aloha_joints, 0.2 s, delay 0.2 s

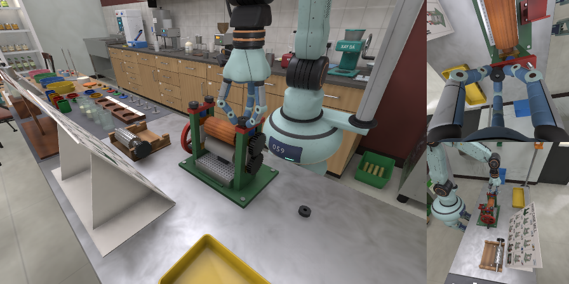R joints -5 2 106 -1 62 -131, 401 37 229, -1 1 -100, -72 69 1, 23, tips 0 -20 146, 16 9 146, -17 10 146. Torso joints 208. Base. Camera 751 278 424, -61 -59 -52, -69 72 -1
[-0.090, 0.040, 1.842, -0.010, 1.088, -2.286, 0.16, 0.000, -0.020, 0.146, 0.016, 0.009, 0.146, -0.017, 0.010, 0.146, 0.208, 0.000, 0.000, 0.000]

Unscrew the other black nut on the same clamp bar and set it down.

[-0.090, 0.039, 1.842, -0.010, 1.088, -2.159, 0.22, 0.000, -0.024, 0.146, 0.019, 0.012, 0.147, -0.020, 0.012, 0.146, 0.208, 0.000, 0.000, 0.000]
